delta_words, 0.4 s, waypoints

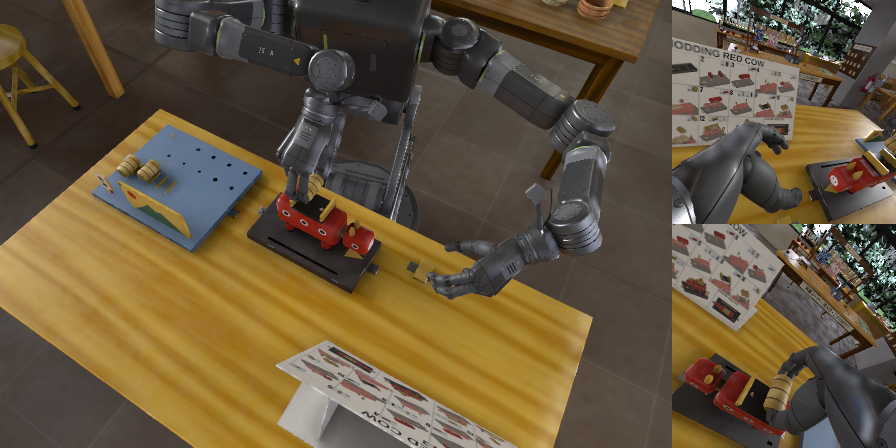R -42 716 560, -1 100 0, -51 0 -86, 45, tips 16 14 124, 24 74 125, 7 74 125, -10 43 56, -22 41 51. L 205 746 408, -69 61 40, 50 -1 87, 58, tips 15 -10 124, 24 -83 125, 6 -83 125, -10 -40 66, -22 -39 60. Base. Camera 900, 1 83 55, 100 -1 0

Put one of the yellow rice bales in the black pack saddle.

R right 16 down 20 near 7 tipaway 0 close 15t501512499i499494499m500494498r500500500l501499501 L left 1t500499500i500500500m500500500r500500499l500501500 B500500500
